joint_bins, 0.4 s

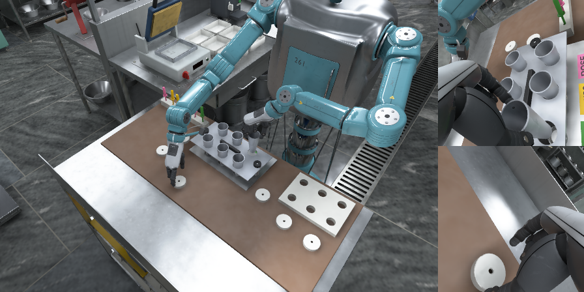R joints 54 14 -34 46 41 -52 -13, 649 -195 915, 0 0 -100, 92 39 0, 46, tips 15 5 124, 15 89 125, 6 43 75. L joints 77 21 -93 112 47 -60 47, 390 -47 1012, 0 1 -100, -61 80 1, 25, tips 15 -18 124, 16 -71 125, 7 -44 63. Torso joints 412. Base. Camera 1057 378 1798, -51 -45 -73, -65 76 -2

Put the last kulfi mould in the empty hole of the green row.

128 128 128 127 128 129 128 122 128 128 128 128 128 128 128 128 128 113 126 117 115 109 142 129 26 128 128 128 128 128 128 128 127 128 129 128 128 128
